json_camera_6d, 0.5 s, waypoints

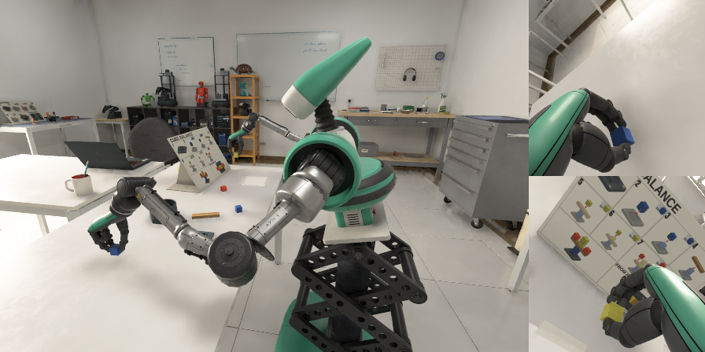R -158 -126 1450, 0 95 32, -100 -3 8, 20, tips 16 28 124, 24 62 126, 7 63 125, -10 43 56, -22 42 51. L -431 203 762, 1 95 32, 99 3 -12, 20, tips 15 -27 124, 23 -62 125, 6 -62 125, -10 -42 56, -22 -42 51. Base. Camera 497, 0 -95 -32
{"right": {"position": [-0.158, -0.126, 1.450], "rotation": [-0.081, 0.320, -0.944, -0.997, -0.029, 0.075], "gripper": 0.020, "thumb": [0.016, 0.028, 0.124], "index": [0.024, 0.062, 0.126], "middle": [0.007, 0.063, 0.125], "ring": [-0.010, 0.043, 0.056], "little": [-0.022, 0.042, 0.051]}, "left": {"position": [-0.431, 0.203, 0.762], "rotation": [0.129, -0.320, 0.939, 0.992, 0.034, -0.124], "gripper": 0.020, "thumb": [0.015, -0.027, 0.124], "index": [0.023, -0.062, 0.125], "middle": [0.006, -0.062, 0.125], "ring": [-0.010, -0.042, 0.056], "little": [-0.022, -0.042, 0.051]}, "base": [0.000, 0.000, 0.000]}

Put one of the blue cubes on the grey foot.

{"right": {"position": [-0.158, -0.126, 1.451], "rotation": [-0.086, 0.321, -0.943, -0.996, -0.030, 0.080], "gripper": 0.005, "thumb": [0.017, 0.040, 0.121], "index": [0.023, 0.056, 0.124], "middle": [0.006, 0.058, 0.123], "ring": [-0.010, 0.043, 0.056], "little": [-0.021, 0.041, 0.051]}, "left": {"position": [-0.431, 0.203, 0.763], "rotation": [0.129, -0.319, 0.939, 0.992, 0.034, -0.125], "gripper": 0.005, "thumb": [0.016, -0.038, 0.121], "index": [0.023, -0.057, 0.124], "middle": [0.006, -0.058, 0.124], "ring": [-0.010, -0.041, 0.057], "little": [-0.021, -0.040, 0.052]}, "base": [-0.079, -0.020, 0.146]}
